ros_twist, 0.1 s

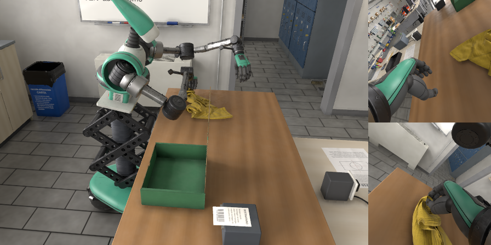R 349 215 838, 0 17 -99, 9 98 17, 0, tips 20 52 119, 20 64 126, 4 53 123, -13 53 121, -27 54 109. L 654 145 955, 3 -5 -100, -35 94 -6, 46, tips 15 -16 125, 21 -77 125, 4 -77 125, -13 -78 122, -28 -79 110. Base. Camera 484 -1538 1597, -8 87 -49, 100 9 1

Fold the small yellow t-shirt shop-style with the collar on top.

right_twist: {linear: {x: 0.009, y: -0.002, z: -0.012}, angular: {x: 0.00, y: 0.00, z: 0.00}}
right_gripper: {position: 0.000}
right_thumb: {thumb_x: -0.030, thumb_y: -0.180, thumb_z: 0.110}
right_index: {index_x: 0.010, index_y: 0.110, index_z: 0.050}
right_middle: {middle_x: -0.010, middle_y: 0.060, middle_z: 0.020}
right_ring: {ring_x: 0.000, ring_y: 0.040, ring_z: 0.000}
right_little: {little_x: 0.000, little_y: 0.047, little_z: 0.000}
left_twist: {linear: {x: 0.000, y: 0.000, z: 0.000}, angular: {x: 0.00, y: 0.00, z: 0.00}}
left_gripper: {position: 0.046}
left_thumb: {thumb_x: 0.000, thumb_y: 0.000, thumb_z: 0.000}
left_index: {index_x: 0.000, index_y: 0.000, index_z: 0.000}
left_middle: {middle_x: 0.000, middle_y: 0.000, middle_z: 0.000}
left_ring: {ring_x: 0.000, ring_y: 0.000, ring_z: 0.000}
left_little: {little_x: 0.000, little_y: 0.000, little_z: 0.000}
cmd_vel: {linear: {x: 0.000, y: 0.000}, angular: {z: 0.00}}
